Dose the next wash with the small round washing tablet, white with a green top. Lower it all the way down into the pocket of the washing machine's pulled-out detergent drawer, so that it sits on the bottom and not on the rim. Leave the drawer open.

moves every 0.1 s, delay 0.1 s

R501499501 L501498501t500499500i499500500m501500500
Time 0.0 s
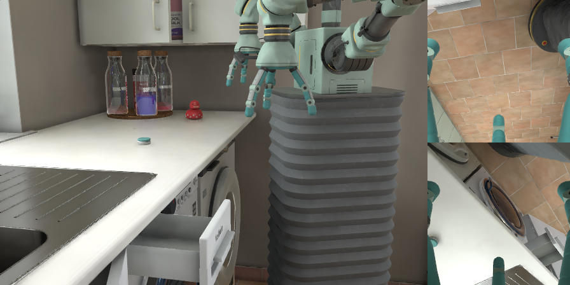C512 R527520606500600500514500401142t500418647i571541647m429541647e540421663 L534529496500600500486500599142t500582647i571459647m429459647e604460487

R501499502 L502501502501500501500t500491500i492505500m508505500
R501499504 L503505504502500503500t500488500i490506500m510506500
R502499507 L505514508504500506500t500489500i490506500m510506500
R502499509 L506522512505500508500t500492500i491505500m509505500
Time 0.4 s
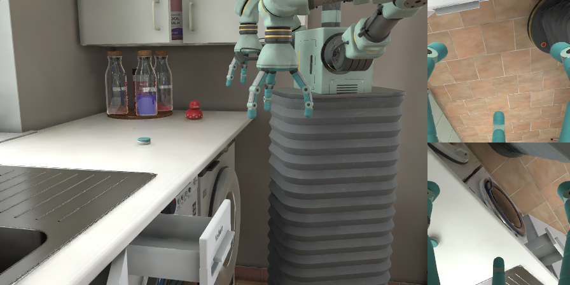C512 R527520607500600500514500401142t500418647i571541647m429541647e540421663 L534531496498600502486498599128t500572647i562464647m438464647e605462486

R503499512 L506532520506500509500t500494500i490505500m510506500
R502499514 L505540528506500509500t500495500i490505500m510505500
R502499518 L500542538507500509500t500495500i491506500m509505500
R502499520 L494539545507500508500t500493500i491506500m510506500
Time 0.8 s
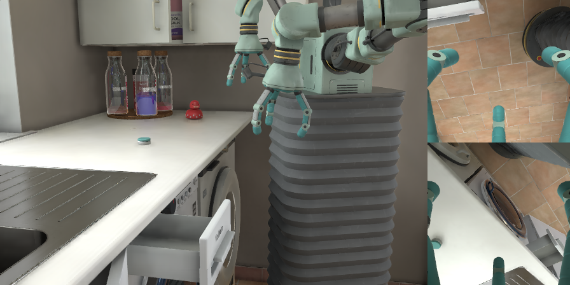C512 R527520610500600500514500401142t500418647i571541647m429541647e541420666 L536543503487599509487489599105t500563647i551470647m449471647e611475482

R502498521 L488531547506501507500t500492500i490506500m510506500
R502499520 L484521544505502505500t500492500i491505500m508505500e475581492
R502499518 L481513540504502503500t500492500i496502500m504502500e466592498
R503499519 L475508541503503503500t500492500i497501500m502502500e452591507
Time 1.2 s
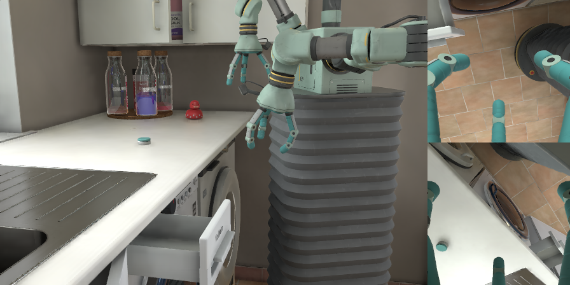C512 R528520618500600500514500401142t500418647i571541647m429541647e541419672 L530554520479596516489481598082t500554647i540477647m460477647e607494479

R503499521 L469505544502505502500t500492500
R503499524 L463501548500507502500t500497499i492505498m508505498
R502499527 L460497550498509502500t500499500i500501500m501500500
R503499527 L458495550496509502500t500498500m499499500
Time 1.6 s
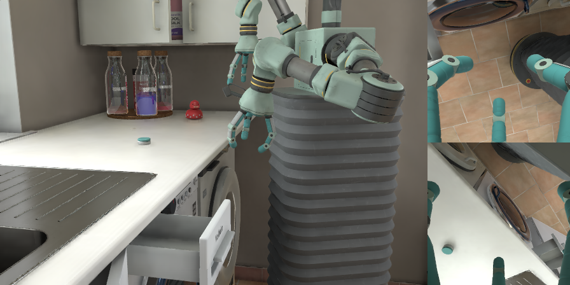C512 R528520624500600500514500401142t500418647i571541647m429541647e543418678 L518556535478596520496479598070t500546647i535480646m464480646e587522483

R503499526e500501523 L458494549496510502500
R504499525e495505526 L458494548495510502500i501499500
R503499523e491508529 L458494546495511502500
R503499522e489510529 L457494546495511502500
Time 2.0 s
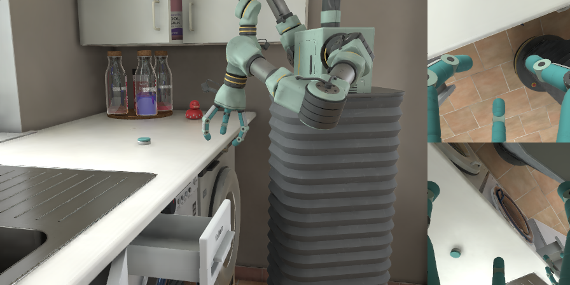C512 R529520634500600500514500401142t500418647i571541647m429541647e543418687 L502555552479596517509484598072t500544647i538478647m462478647e561527493

R503499521e489512529 L457493546495512502500e444484537
R503499519e491511526 L457493547494512502500e448476538
R503499517e493510522 L457493547493512502500e451474540
R502499514e494509518 L457494547494512502500e455475544
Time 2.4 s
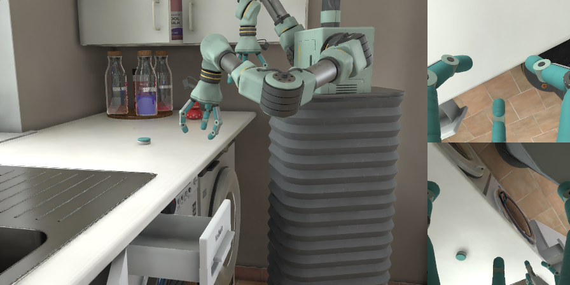C512 R529520641500600500514500401142t500418647i571541647m429541647e540422697 L486553568480597514524491597072t500544647i538478647m462478646e540522506

R502499511e494509515 L457495546494513502500e459475547
R502499507e493508512 L457495546494513502500
R502499504e492508508 L458496546494513502500
Re493506505 L458496547495512502500
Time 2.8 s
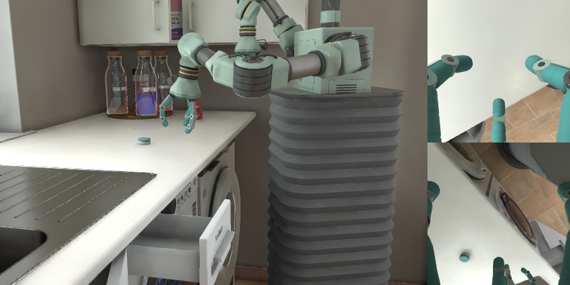C512 R529520644500600500514500401142t500418647i571541647m429541647e539425703 L470552584480598509539499592072t500544647i538478647m462478646e524512522

R501499501 L458498547495512502500
L458499547495511501500
L459500547496511501500
L462503546497511501500
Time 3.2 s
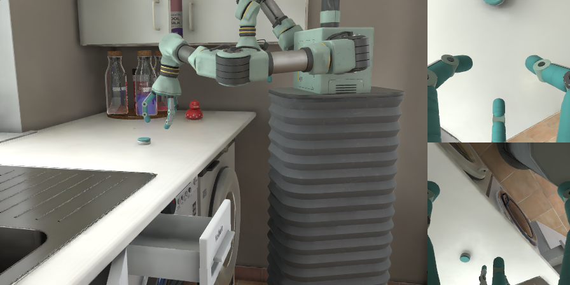C512 R529520645500600500514500401142t500418647i571541647m429541647e538426705 L453552601481598505552506585072t500544647i538478647m462478646e513507544

L464505543498510502500
L469508539498509502500
L474510532499508502500
L482512524499508501500
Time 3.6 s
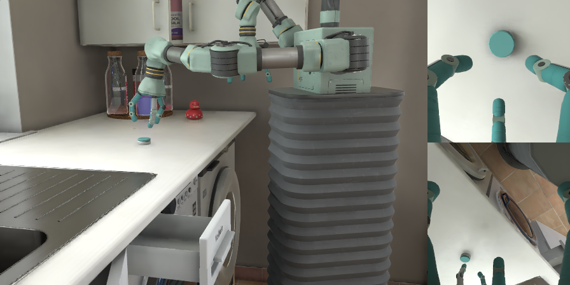C512 R529520645500600500514500401142t500418647i571541647m429541647e538426705 L440554617480598504562509578072t500544647i538478647m462478646e509503570

L490512514499507501500
L497509506500506501500
hold
hold
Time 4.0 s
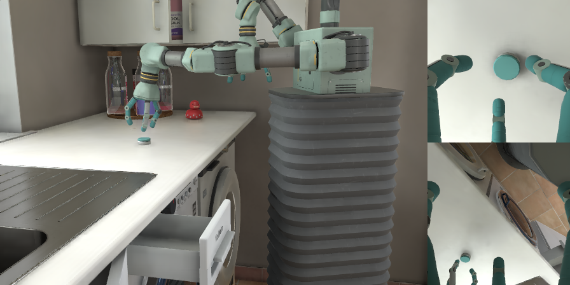C512 R529520645500600500514500401142t500418647i571541647m429541647e538426705 L435558622480598505569510572072t500544647i538478647m462478646e511502587

hold
hold
hold
hold
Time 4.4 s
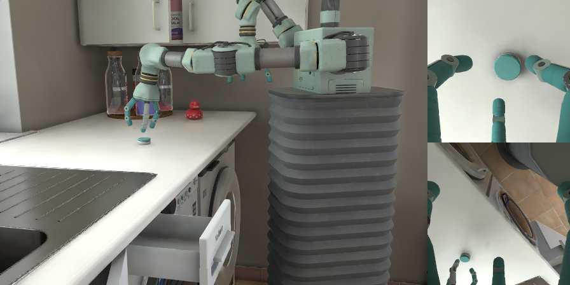C512 R529520645500600500514500401142t500418647i571541647m429541647e538426705 L435558622480598506569510572072t500544647i538478647m462478646e511502587

hold
R503498498
hold
R503498498
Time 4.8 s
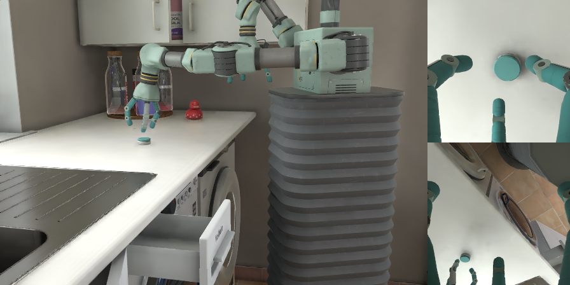C512 R529520645500600500514500401142t500418647i571541647m429541647e538426705 L435558622480598506569510572072t500544647i538478647m462478646e511502587

hold
hold
L503499499t500499500i499500500m501500500
L503502499t500495500i496503500m504502500
L504505499t500495500
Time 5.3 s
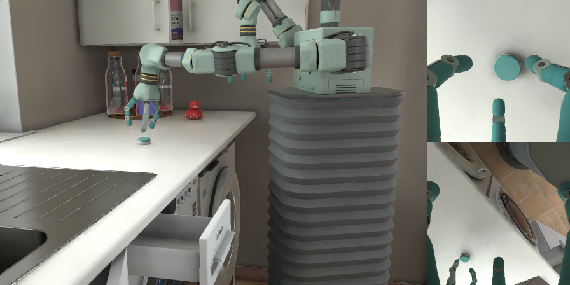C512 R530520645500600500514500401142t500418647i571541647m429541647e538426705 L435559622480598506569510572072t500544647i538478647m462478646e511502587

L504512498t500495500i496503500m504503500
L504518497t500497499i496502499m504502499
L503521497t500492498i490505498m509505498
L503520498t500499500i499500500m501500500
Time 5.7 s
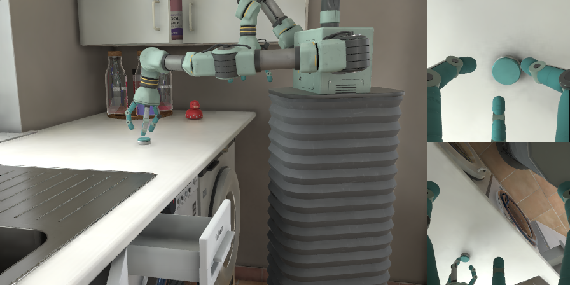C512 R530520645500600500514500401142t500418647i571541647m429541647e538426705 L435563622480598506569510572061t500538647i533481647m467481646e511505587

L504515499t500502501
L504510499t500498501i498501501m502501501
L504505499
L503502498t500495500
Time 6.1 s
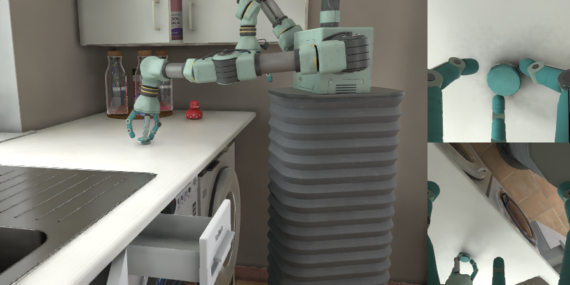C512 R529520645500600500514500401142t500418647i571541647m429541647e538426705 L435569622480598506569510572056t500536647i531482647m469482646e511508588

Lt500495500i496503500m504503500
L504500498t500495500i496503500m504503500
Lt500501500i496502500m499500500
Lt500501500i495502500m499500500
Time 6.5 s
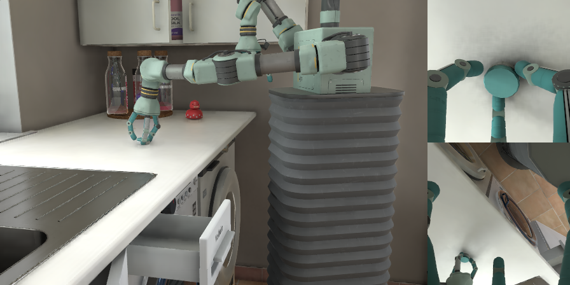C512 R530520645500600500514500401142t500418647i571541647m429541647e538426705 L435570622480598506569510572045t500530647i525486647m473484647e511509589

Li495502500
Li495503500
Lt500497499i497502499m503502499
Lt500492497i492505496m510506497
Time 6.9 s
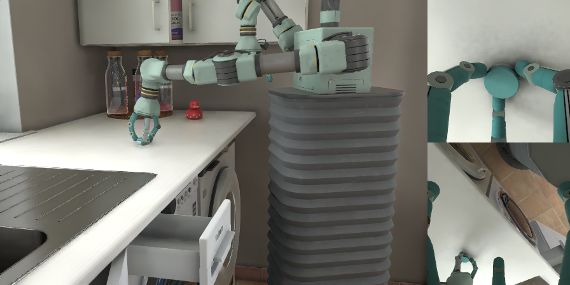C512 R529520645500600500514500401142t500418647i571541647m429541647e538426705 L435571622480598506569510572043t500532647i521488647m472484647e511509588

Lt500487496i487508493m516509494
Lt500486495i485509492m517510493
hold
Li486508493
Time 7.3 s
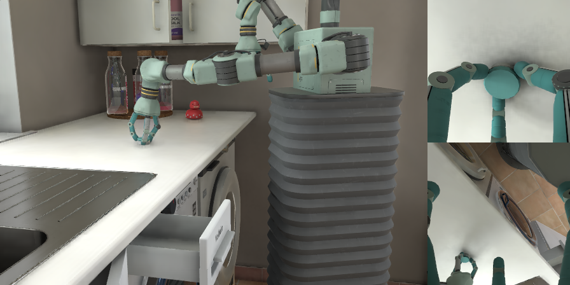C512 R530520645500600500514500401142t500418647i571541647m429541647e538426705 L435571622480598506569510572039t500530646i519489646m474485646e511509588

hold
L503496498
L504492498
L505484495
L506477490
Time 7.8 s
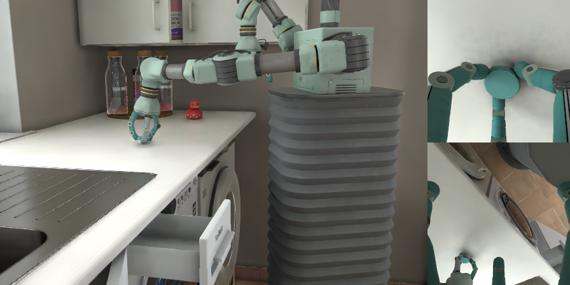C512 R529520645500600500514500401142t500418647i571541647m429541647e538426705 L435569622480598506569510572039t500529646i519489646m474485646e511509588

L510472479
L515472465500500500500e494497446
L519476452
L521482445
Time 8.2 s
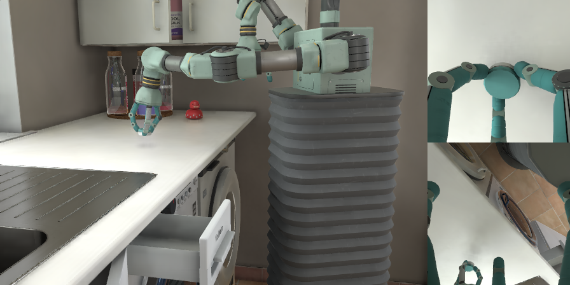C512 R529520645500600500514500401142t500418647i571541647m429541647e538426705 L438560614480598505569511572039t500529646i519489646m474485646e509506574

L522488442
L522492441
L522495441
L522497441499500499500e517504447
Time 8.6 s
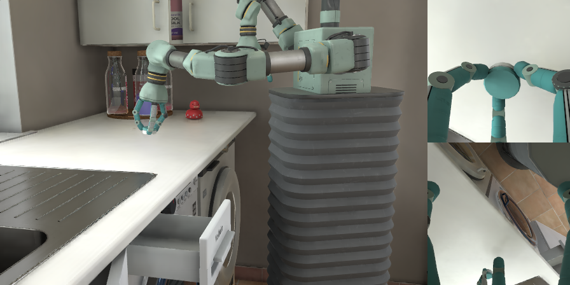C512 R530520645500600500514500401142t500418647i571541647m429541647e538426705 L446556593479598505569511572039t500529646i519489646m474485646e512507548

L522499441
L522499441
L522499441i486507494m516511493
L522499441
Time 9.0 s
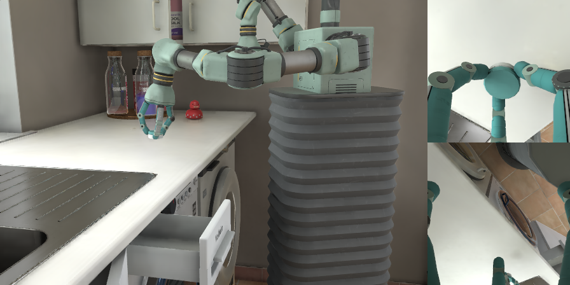C512 R530520645500600500514500401142t500418647i571541647m429541647e538425705 L454556572480598505569511572039t500529646i519489646m474485646e520508528

L521500441
L521501441e529505462
L521501442
L521501442
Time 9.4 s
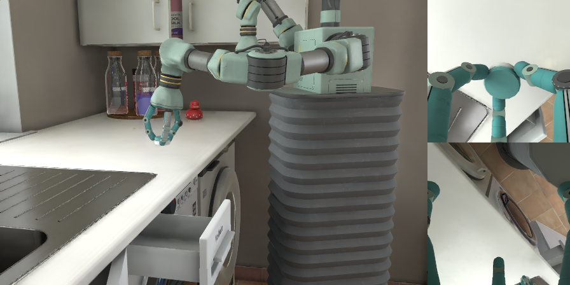C512 R530520644500600500514500401142t500418647i571541647m429541647e538426705 L461557550480598505569511572039t500529646i519489646m473485646e531508511

L521501442
L521502442
L521503442499500499500
L521503442
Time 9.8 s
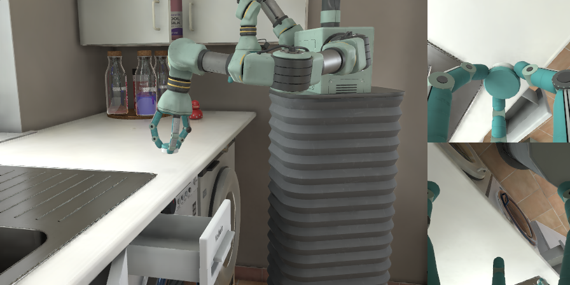C512 R530520644500600500514500401142t500418647i571541647m429541647e538426705 L469558529480598505569511572039t500529646i519489646m473485646e544508499

L521504442
L521505442
L521506443
L520508443
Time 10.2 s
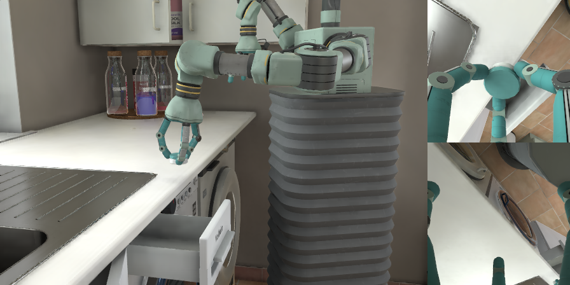C512 R530520644500600500514500401142t500418647i571541647m429541647e538426705 L476560507481598504569510572039t500529646i519489646m473485646e555507491

L520510444
L519512446
L517515453
L514519463
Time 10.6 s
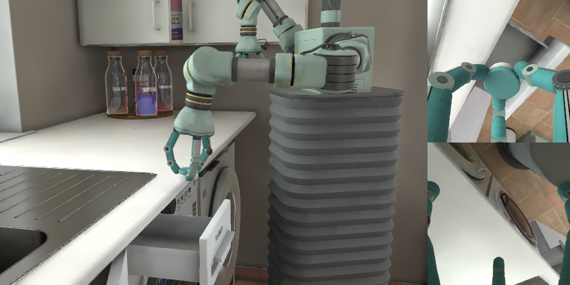C512 R530520644500600500514500401142t500418647i571541647m429541647e538426705 L483565487481598504569510572039t500529646i519489646m473485646e565507486

L510518475
L506515487
L503509496
hold
